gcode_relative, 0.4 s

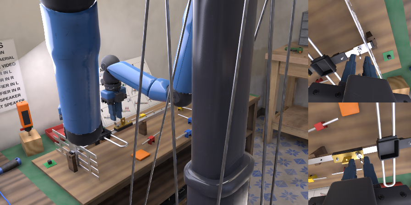R 471 -155 155, 0 0 -100, 3 100 0, 19. L 472 33 152, 0 0 -100, 58 81 0, 19. Base. Camera -421 512 666, 65 -65 -38, -72 -69 -4

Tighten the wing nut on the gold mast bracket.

T1 G91 G1 X0.3 Y-0.1 Z-13.5 A0.0 B0.0 C1.3 S19.3
T2 G91 G1 X0.3 Y0.0 Z-22.5 A0.0 B0.1 C0.8 S19.3
